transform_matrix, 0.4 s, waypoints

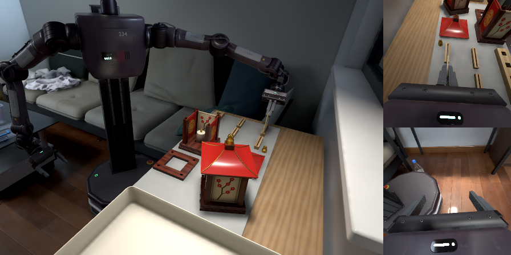R 102 -364 523, 58 58 -57, 71 -71 0, 110. L 528 611 874, 44 -60 -67, -80 -60 0, 2. Base. Camera 1232 -169 1338, -77 40 -50, 44 90 5
right matrix: 0.405 0.709 0.577 0.102 0.408 -0.705 0.580 -0.364 0.818 0.000 -0.575 0.523; gripper: 0.110
left matrix: 0.400 -0.803 0.442 0.528 -0.535 -0.596 -0.600 0.611 0.745 0.003 -0.667 0.874; gripper: 0.002
base: 0.000 0.000 0.000

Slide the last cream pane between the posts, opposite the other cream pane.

right matrix: 0.405 0.709 0.577 0.102 0.407 -0.705 0.581 -0.364 0.819 -0.001 -0.574 0.523
left matrix: 0.400 -0.803 0.442 0.528 -0.535 -0.596 -0.599 0.611 0.745 0.003 -0.667 0.883; gripper: 0.000
